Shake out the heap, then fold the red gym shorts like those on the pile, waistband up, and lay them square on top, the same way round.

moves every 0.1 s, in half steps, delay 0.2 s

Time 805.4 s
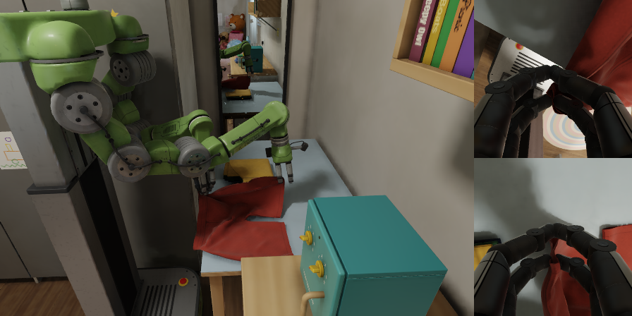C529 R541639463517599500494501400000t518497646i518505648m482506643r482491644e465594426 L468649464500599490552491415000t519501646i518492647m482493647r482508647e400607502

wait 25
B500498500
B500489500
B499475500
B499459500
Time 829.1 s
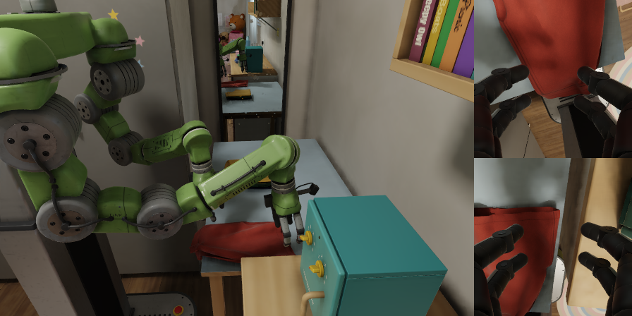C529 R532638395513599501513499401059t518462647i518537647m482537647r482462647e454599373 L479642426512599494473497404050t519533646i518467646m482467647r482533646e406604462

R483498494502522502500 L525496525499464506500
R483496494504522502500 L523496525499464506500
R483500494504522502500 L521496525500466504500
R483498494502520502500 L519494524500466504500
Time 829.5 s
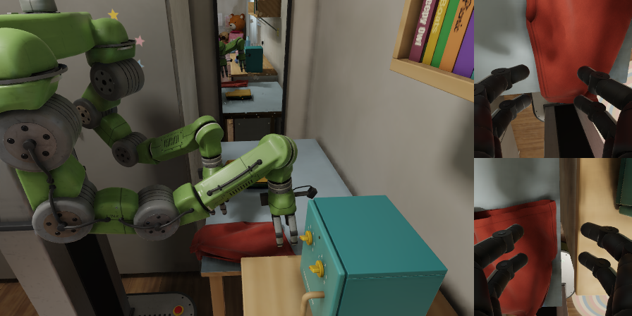C529 R529638394512599500497501400059t518462647i518537647m482537647r482462647e452600372 L485641432509599495498495400050t519533646i518467646m482467647r482533646e411604460

R482498496502520502500 L518496522500466504500
R482498498502522502500 L516496522500466504500
R480500496502522502500 L516498522500468504500
R480500496502522502500 L516496522500468502500
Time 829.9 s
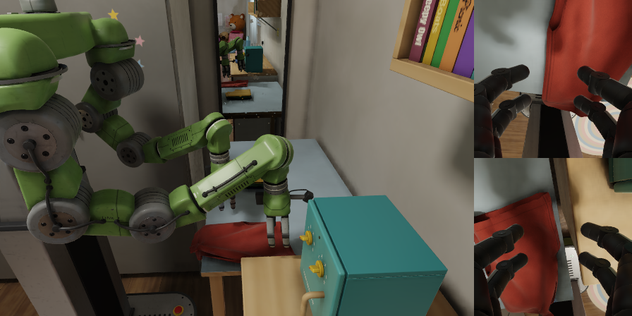C529 R526637393510599501482503402059t518462647i518537647m482537647r482462647e450601372 L489641437506600495523494403050t519533646i518467646m482467647r482533646e415603459

R480500496502522502500 L516496520500468502500
R480498496502522502500 L514496520500466504500
R478500495502522502500 L514496520500466504500
R478500497502522500500 L514496522500466502500e514488500
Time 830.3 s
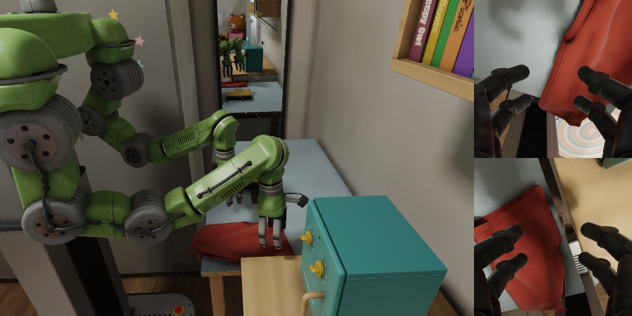C529 R522638393509600500467503406059t518462647i518537647m482537647r482462647e447602371 L492640441505600496545494411050t519533646i518467646m482467647r482533646e419603458

R478500497502522500500 L514496520500468502500
R476500497502522502500 L512496520500468502500
R476500495502524502500 L512498520502468502500e514490500
R478500495502524502500 L512496520502466502500
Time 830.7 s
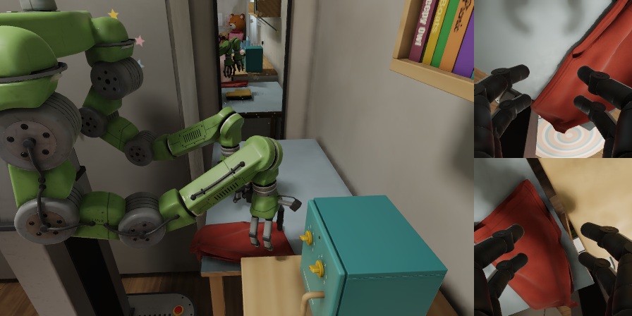C529 R518638392509600500452505412059t518462647i518537647m482537647r482462647e443603370 L496639446503600496565495424050t519533646i518467646m482467647r482533646e422602458

R476500497502524502500 L512496520502466502500
R474502497502522502500 L510498517500466502500
R476498497502522502500 L510496517500468502500
R474500497502524502500 L510496517502468502500
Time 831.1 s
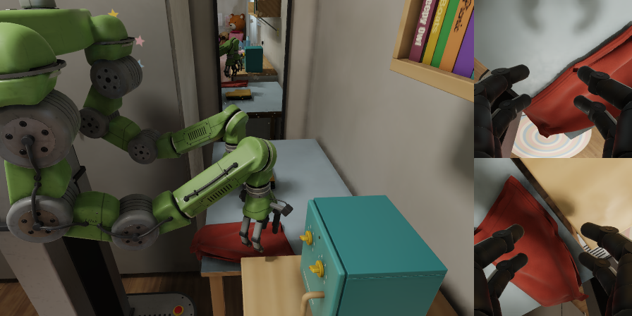C529 R513638391508600500436505423059t518462647i518537647m482537647r482462647e440604369 L499639450502600498583497444050t519533646i518467646m482467647r482533646e424600458

R474500497502524502500 L510498517502468502500
R472500497502524502500 L510498517502466502500
R474500497500524500500 L508498515502466500500
R474500499500526500500 L508496515502466500500
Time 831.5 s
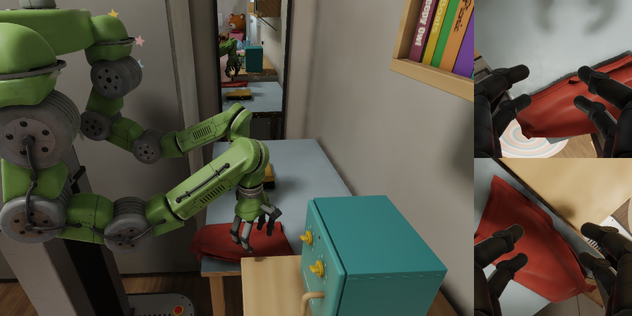C529 R508638391507600501426505433059t518462647i518537647m482537647r482462647e436605368 L501639453500600498592499462050t519533646i518467646m482467647r482533646e428600459

R472502497502526502500 L508496515502466500500
R472500497502524502500 L508498515502466500500
R472502497502524502500 L508500515502468500500
R474502499502524502500 L507498513500470500500
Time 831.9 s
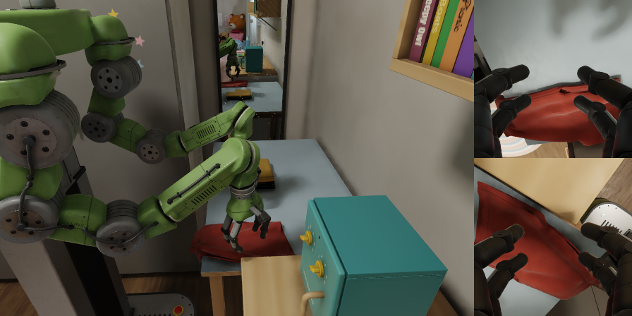C529 R503638390506600500415505448059t518462647i518537647m482537647r482462647e432606367 L503638457500600500599500486050t519533646i518467646m482467647r482533646e430601459

R482502500500516502500 L503498508500480500500
hold
R498498500500500500500
hold
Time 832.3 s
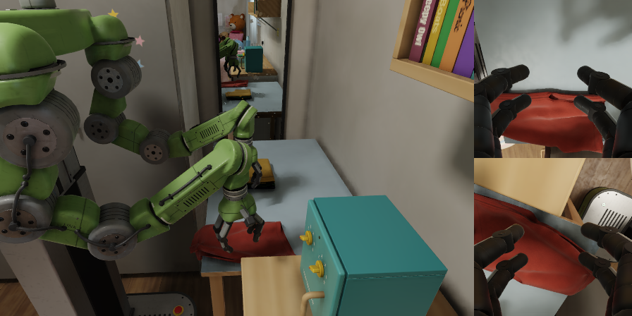C529 R499639390505600500408505460059t518462647i518537647m482537647r482462647e429607366 L504638459500600500600500503050t519533646i518467646m482467647r482533646e432601459

hold
R483500510500504496500t500498500i500503500m500503500r500498500
R469500521501508490500t500492500i500508500m500508500r500492500
R459502527502510486500i500508500m500508500e459522491
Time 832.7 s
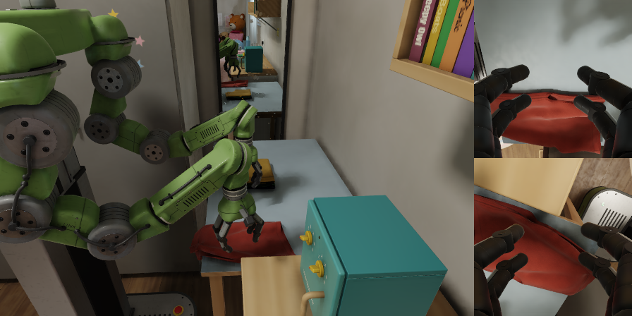C529 R499639390505600500408505460059t518462647i518537647m482537647r482462647e428607366 L504638459500600500600500503050t519533646i518467646m482467647r482533646e431601459

R456504531502510486500e457518487
R456506533502510484500e456516483
R454506533502512484500e454516478
R454508533504512482500e457520475 Le502500500
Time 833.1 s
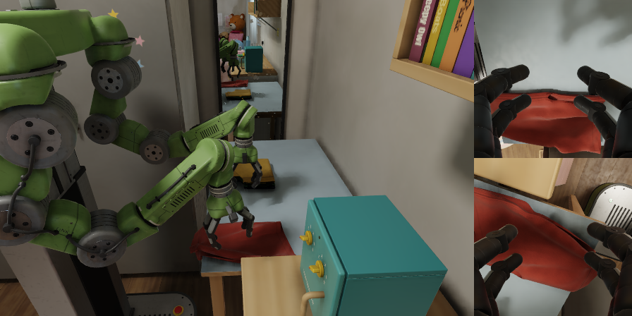C529 R491639396515599500407514467074t518455647i518545647m482545647r482455647e419612363 L504638459500600500600500503050t519533646i518467646m482467647r482533646e432601459

R452510535504512482500
R452514535504512480500
R452514533504512480500
R454516531507510479500
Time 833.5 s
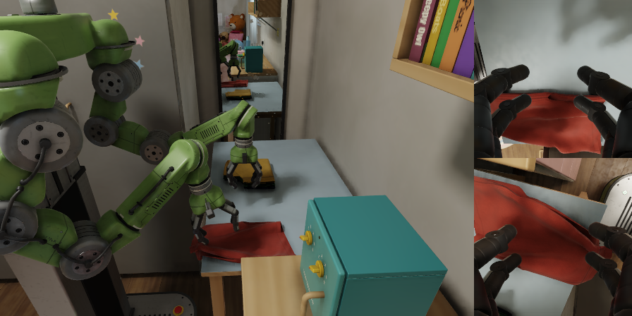C529 R482641403528596500407527475075t518454647i518546647m482546647r482454647e411616358 L504638459500600500600500503050t519533646i518467646m482467647r482533646e432601459

R456518531507510479500
R458520529507510479500
R460524528505510478500
R463528526505508478500
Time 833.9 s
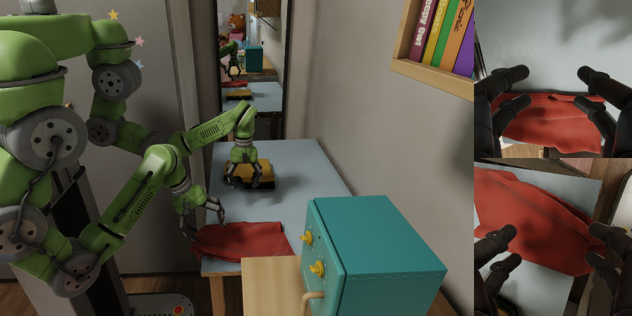C529 R474644409543590501411542483075t518454647i518546647m482546647r482454647e408620350 L504638459500600500600500503050t519533646i518467646m482467647r482533646e432601459

R465532526507506479500
R467534524506506481500
R469536521506506481500
R472538519506504481500
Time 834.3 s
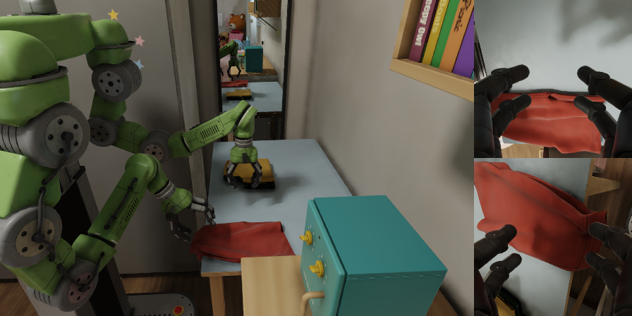C529 R467650415556583501418556490075t518454647i518546647m482546647r482454647e410622344 L504638459500600500600500503050t519533646i518467646m482467647r482533646e432602459

R474538517506504483500
R478536516504504484500
R482534512504502484500
R485534510504502484500
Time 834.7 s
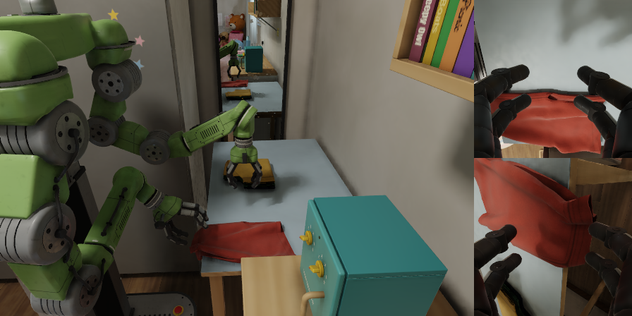C529 R462658419567574502426567495075t518454647i518546647m482546647r482454647e414623342 L504638459500600500600500503050t519533646i518467646m482467647r482533646e432602459

R487530509503502488500
R491518505
R494506501500500498500
R498500500
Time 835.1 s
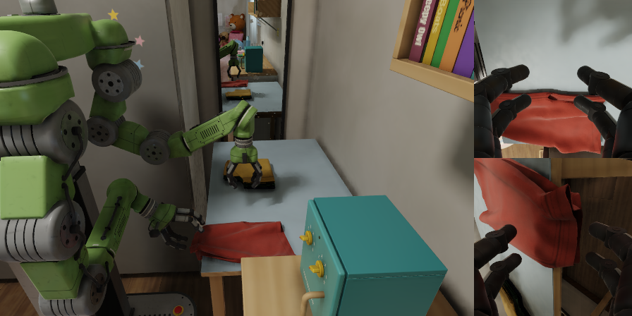C529 R459664421574567502433574498075t518454647i518546647m482546647r482454647e415624343 L504638459500600500600500503050t519533646i518467646m482467647r482533646e432602459

hold
hold
R498500500t500497500i500503500m500503500r500497500
R498504500t500491500i500509500m500509500r500491500
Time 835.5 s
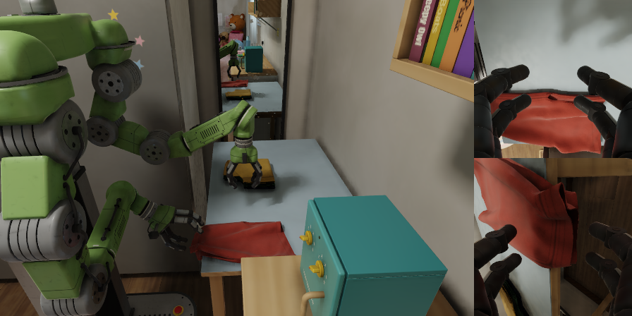C529 R459664421574567502433574498075t518454647i518546647m482546647r482454647e415624343 L504638459500600500600500503050t519533646i518467646m482467647r482533646e432602459

R498508500t500487500i500513500m500513500r500487500
R500510500
R502512500
R502512500
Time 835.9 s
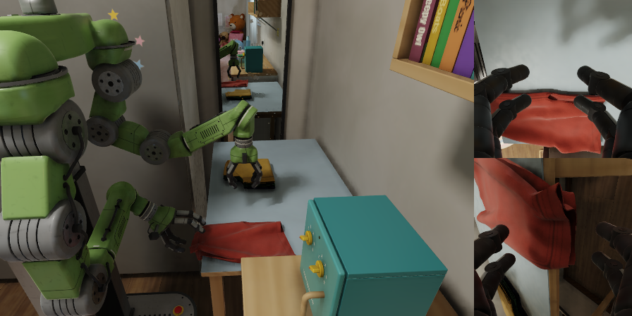C529 R459666421574567502433574498099t518442647i518557647m482557647r482443647e415625343 L504638459500600500600500503050t519533646i518467646m482467647r482533646e432602459

R502510500
R504510502
R504510500
R506508501
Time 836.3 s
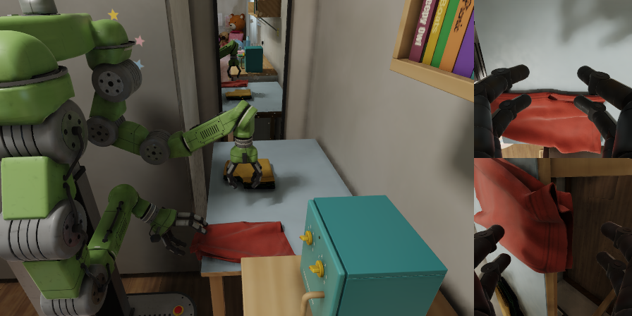C529 R460668421574567502433574498102t518441647i518559647m482559647r482441647e415625343 L504638459500600500600500503050t519533646i518467646m482467647r482533646e432602459

R506508501
R508508501
R508506501
R508504501
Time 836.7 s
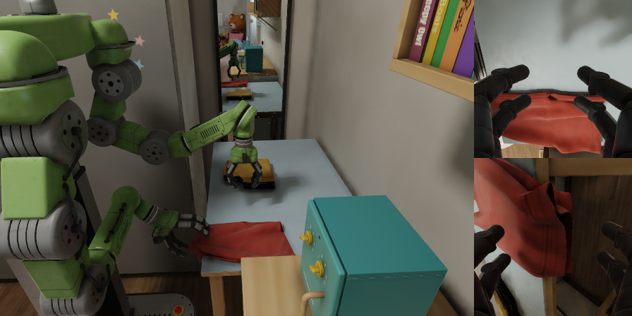C529 R462670421574567502433574498102t518441647i518559647m482559647r482441647e415625343 L504638459500600500600500503050t519533646i518467646m482467647r482533646e432602459

R508504501
R510502501
R510502501
R510502499
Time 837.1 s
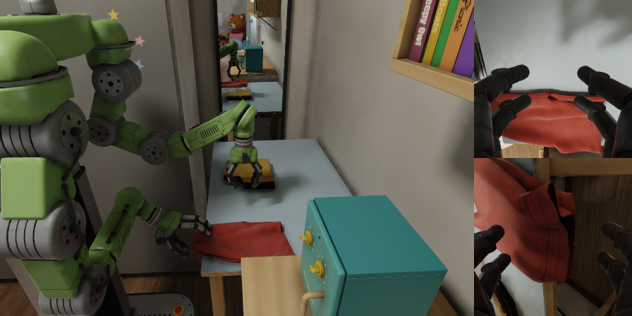C529 R464671422574567502433574498102t518441647i518559647m482559647r482441647e414625344 L504638459500600500600500503050t519533646i518467646m482467647r482533646e432602459

R510502499
R510500499
R510498499
R510498499
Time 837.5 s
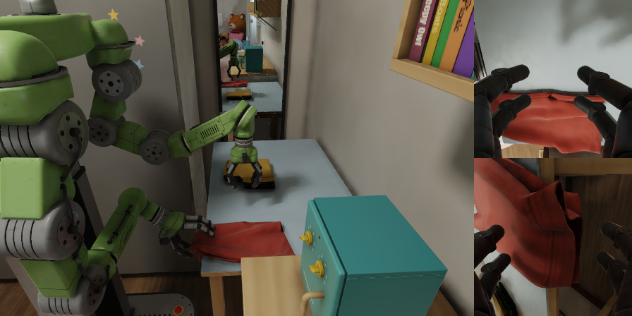C529 R466672422574567502433574498102t518441647i518559647m482559647r482441647e413626344 L504638459500600500600500503050t519533646i518467646m482467647r482533646e432602459

R510500499
R510500501
R512498501
R512498499
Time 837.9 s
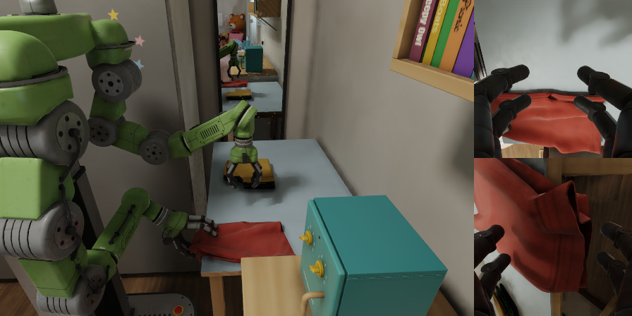C529 R469672422574567502433574498102t518441647i518559647m482559647r482441647e413626344 L504638459500600500600500503050t519533646i518467646m482467647r482533646e432602459

R510498499
R510498499
R510498501
R510498501
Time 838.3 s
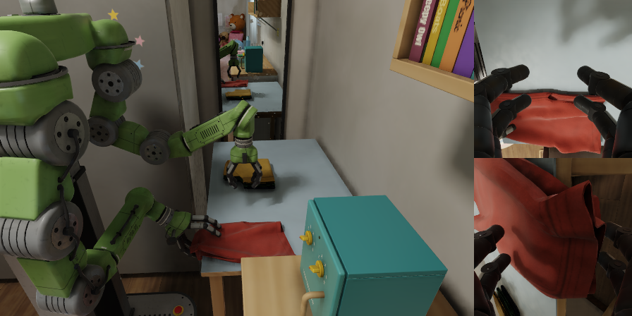C529 R472671422574567502433574498102t518441647i518559647m482559647r482441647e412626345 L504638459500600500600500503050t519533646i518467646m482467647r482533646e432602459

R510498499
hold
hold
hold
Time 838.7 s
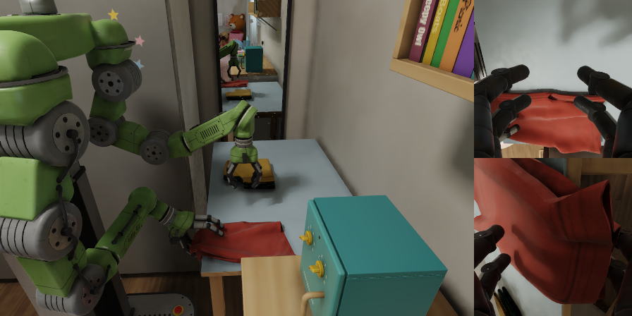C529 R474671422574567502433574498102t518441647i518559647m482559647r482441647e412626345 L504638459500600500600500503050t519533646i518467646m482467647r482533646e432602459

hold
hold
R498500502
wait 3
R498496500t500502500m500501500
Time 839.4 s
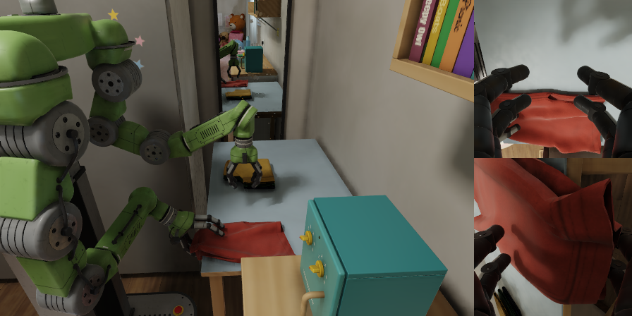C529 R474671422574567502433574498102t518441647i518559647m482559647r482441647e412626345 L504638459500600500600500503050t519533646i518467646m482467647r482533646e432602459

R498492500t500508500i500491501m500492501r500509501
R496492500t500503500i500499500m500499500r500501500
R496494500t500503499i500497499m500497499r500503499
R496494500t500501500i500498499m500498499r500502499
R496494500
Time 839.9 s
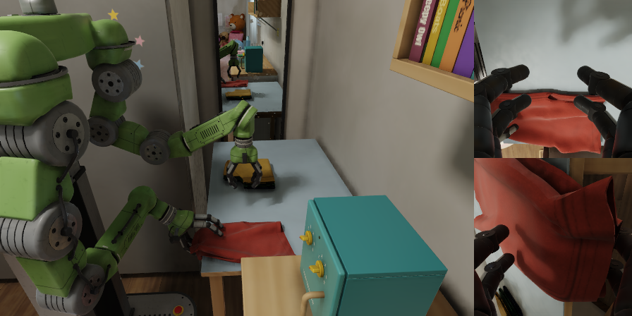C529 R473670422574567502433574498093t518446647i518555647m482556647r482445647e412626345 L504638459500600500600500503050t519533646i518467646m482467647r482533646e432602459

R494494499t500502500i500495500m500495500r500505500
R494496499t500503500i500495500m500495500r500505500
R494496499t500503500i500495500m500495500r500505500
R496494500t500503500i500495500m500495500r500505500
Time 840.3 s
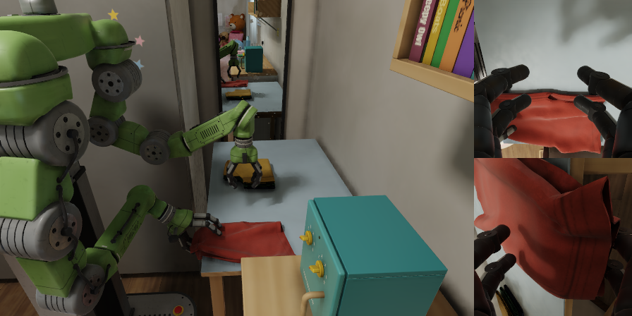C529 R472669422574567502433574498086t518448647i518550647m482551647r482450647e412626345 L504638459500600500600500503050t519533646i518467646m482467647r482533646e432602459

R496494500t500503500i500495500m500495500r500505500
R496494500t500505500i500495500m500495500r500505500
R494496499t500503500i500495500m500495500r500505500
R494494499t500505500i500495500m500495500r500505500
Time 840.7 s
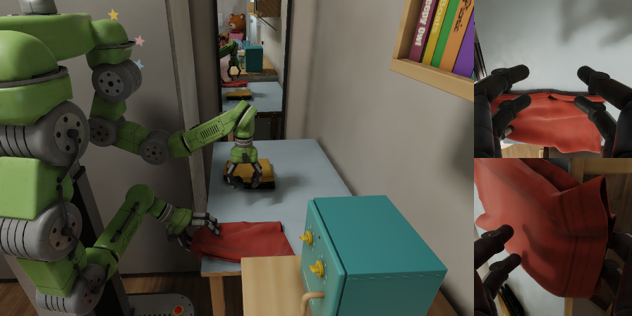C529 R472668422574567502433574498075t518453647i518545647m482546647r482456647e412626345 L504638459500600500600500503050t519533646i518467646m482467647r482533646e432602459

R494494499t500502500i500495500m500495500r500504500
R496494500t500505500i500495500m500495500r500505500
R496496500t500505500i500495500m500495500r500504500
R496494500t500505500i500495500m500495500r500505500
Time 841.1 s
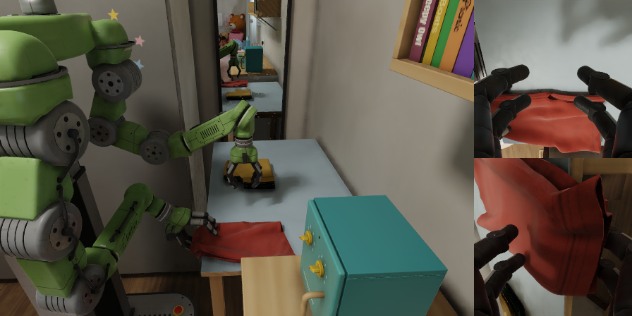C529 R471667422574567502433574498067t518457647i518540647m482541647r482460647e412625345 L504638459500600500600500503050t519533646i518467646m482467647r482533646e432602459

R494494499t500505500i500495500m500495500r500504500
R494494499t500505500i500495500m500495500r500505500
R496496500t500505500i500495500m500495500r500504500
R496496500t500505500i500495500m500495500r500505500
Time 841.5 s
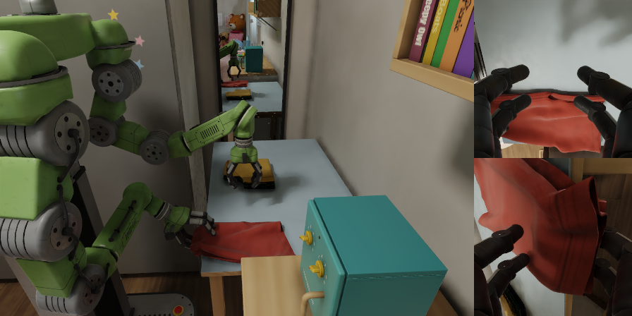C529 R470667422574567502433574498055t518463647i518535647m482536647r482465647e412625345 L504638459500600500600500503050t519533646i518467646m482467647r482533646e432602459

R496494500t500505500i500495500m500495500r500504500
R494494499t500505500i500495500m500495500r500505500
R494494501t500505500i500495500m500495500r500504500
Rt500506499i500491498m500491498r500509498
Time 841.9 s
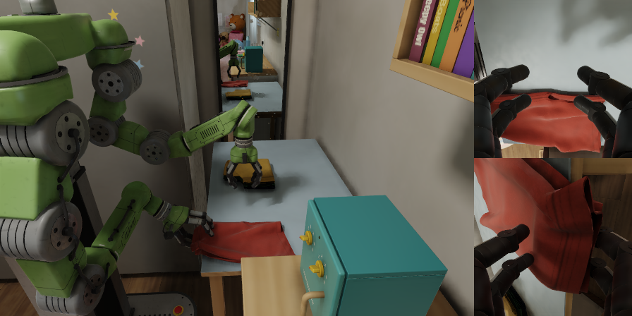C529 R470666422574567502433574498044t518470647i518530647m482531647r482470647e413625344 L504638459500600500600500503050t519533646i518467646m482467647r482533646e432602459

R496494500t500517495i500475492m500475492r500525492
R494494499t500504500i500496500m500497500r500503500
R494494499t500501501i500499501m500499501r500501501
R496494500t500511496i500486495m500486495r500514495
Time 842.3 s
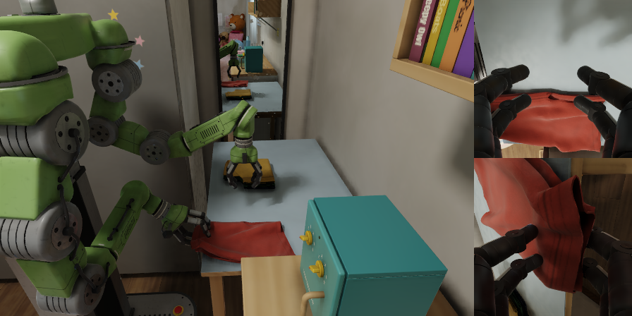C529 R469665422574567502433574498015t518482644i518513643m482515643r482487643e413625344 L504638459500600500600500503050t519533646i518467646m482467647r482533646e432602459

R496494500t500525489i500467483m500466483r500533483
R494496499t500530484i500461475m500460475r500539475
R494496499t500523488i500470481m500468481r500532480
R494494499i500471482m500470482r500531481
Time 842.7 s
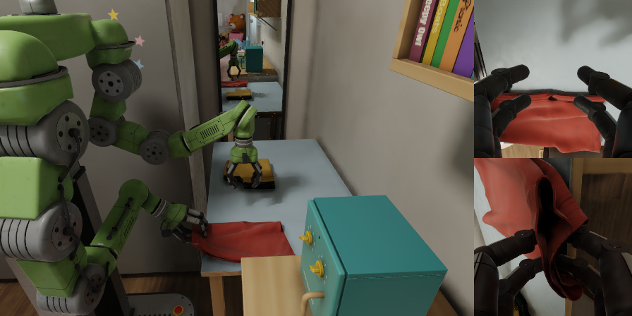C529 R468664422574567502433574498001t518489643i518506641m482508641r482492642e413625344 L504638459500600500600500503050t519533646i518467646m482467647r482533646e432602459

hold
R496496500t500522488i500471482m500470482r500531481
R496496500t500521489i500473484m500472483r500529482
Rt500526485i500467478m500466477r500535476
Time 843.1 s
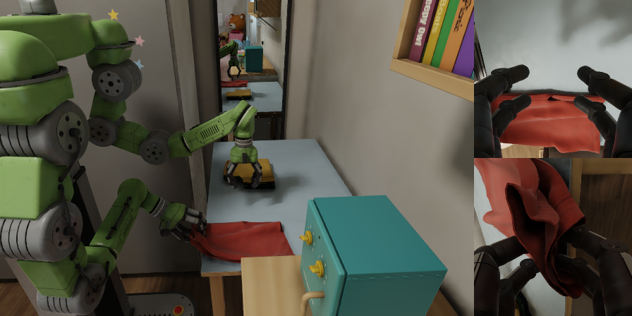C529 R468663422574567502433574498001t518489643i518506642m482508642r482492643e413625344 L504638459500600500600500503050t519533646i518467646m482467647r482533646e432602459

Rt500527484i500466476m500464475r500537474
Ri500465475
Rt500527483
Rr500537473
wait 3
R504486498
R510474499502500500500
R514466500
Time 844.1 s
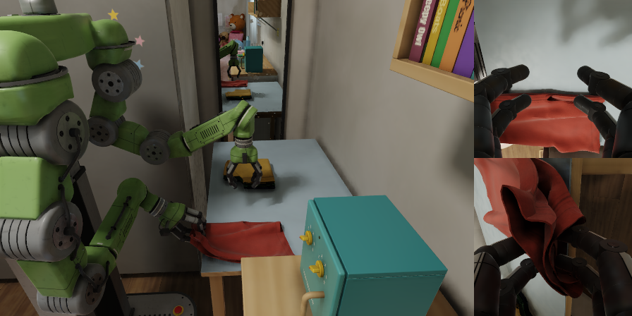C529 R468662422574567502433574498001t518489644i518506642m482508642r482492643e413625344 L504638459500600500600500503050t519533646i518467646m482467647r482533646e432602459

R516464500500502502500
R518464500500502504500
R520464502
R520466500500500504500
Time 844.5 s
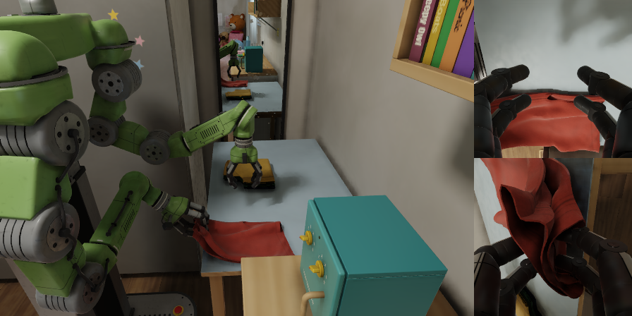C529 R471655422573568502432573499001t518489644i518506642m482508642r482492643e412624346 L504638459500600500600500503050t519533646i518467646m482467647r482533646e432602459

R520466500500500504500
R522466501499500506500
R524468501499500506500
R528470501501500508500
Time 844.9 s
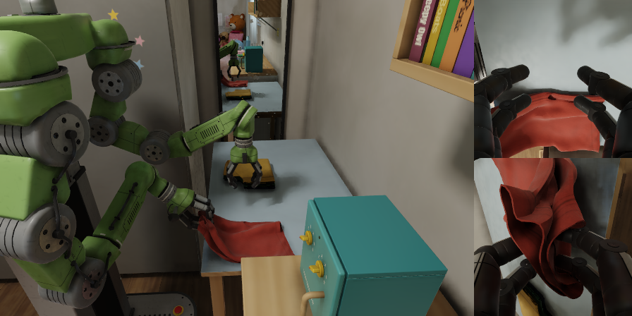C529 R476649422570571502429570499001t518489644i518506642m482508642r482492643e412624349 L504638459500600500600500503050t519533646i518467646m482467647r482533646e432602459

R530470500501500510500
R534468500500500514500
R536468500498500518500
R538468500498500520500
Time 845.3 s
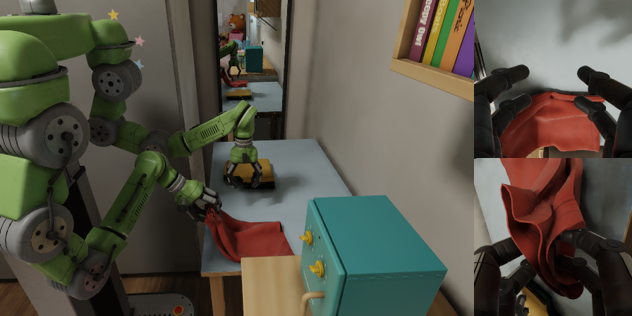C529 R482643422565576503424565499001t518489644i518506642m482508643r482492643e412623355 L504638459500600500600500503050t519533646i518467646m482467647r482533646e432602459

R540468501499500522500
R542470501499502524500
R544472501499500526500m500463474
R544474501499500526500
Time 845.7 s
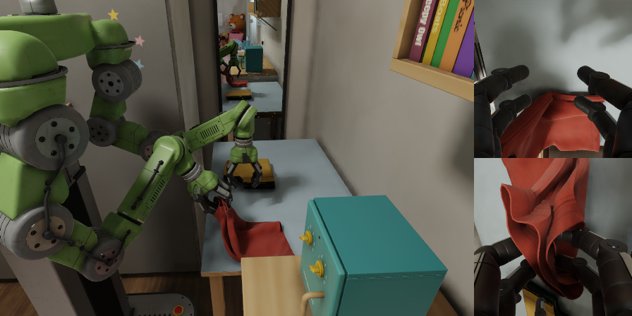C529 R491637423552586502414552498001t518490643i518506642m482508643r482492643e419620367 L504638459500600500600500503050t519533646i518467646m482467647r482533646e432602459

R544476501499500526500
R544482501499500524500
R544488501499500524500
R542494501501500522500
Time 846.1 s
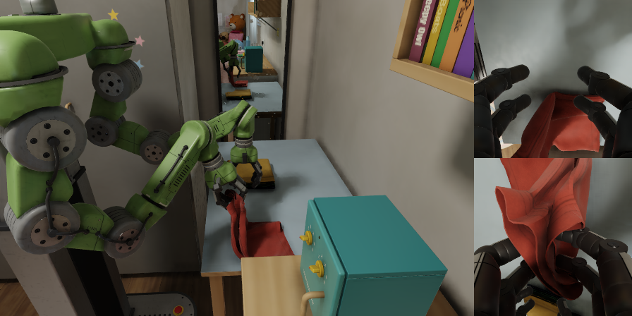C529 R500633423535594501406535498001t518490643i518507642m482508643r482492643e430614376 L504638459500600500600500503050t519533646i518467646m482467647r482533646e432602459

R542498499502500520500
R544502499500500520500i500464474e556462521
R544504501499500522500
R544508501499500522500
